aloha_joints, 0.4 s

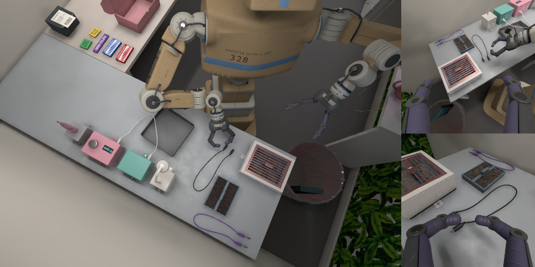R joints 61 34 -111 127 32 -80 156, 409 -121 82, 75 18 -64, 24 -97 0, 22, tips 0 -19 130, 0 19 131. L joints 116 57 -83 138 -62 4 -148, 372 155 309, 43 -53 -73, -83 -55 -9, 126, tips 0 75 146, 0 -74 147. Torso joints 501. Base. Camera 608 -254 1087, -25 3 -97, 4 100 2
[2.016, 0.990, -1.454, 2.416, -1.078, 0.064, -2.575, 1.00, 0.000, 0.075, 0.146, 0.000, -0.074, 0.147, 1.065, 0.599, -1.938, 2.225, 0.567, -1.400, 2.719, 0.17, 0.000, -0.019, 0.130, 0.000, 0.019, 0.131, 0.501, 0.000, 0.000, 0.000]

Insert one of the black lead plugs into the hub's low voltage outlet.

[2.017, 0.989, -1.454, 2.413, -1.079, 0.066, -2.576, 1.00, 0.000, 0.075, 0.146, 0.000, -0.074, 0.147, 0.781, 0.740, -1.530, 2.233, 0.081, -1.071, 2.677, 0.18, 0.000, -0.019, 0.130, 0.000, 0.019, 0.131, 0.501, 0.000, 0.000, 0.000]
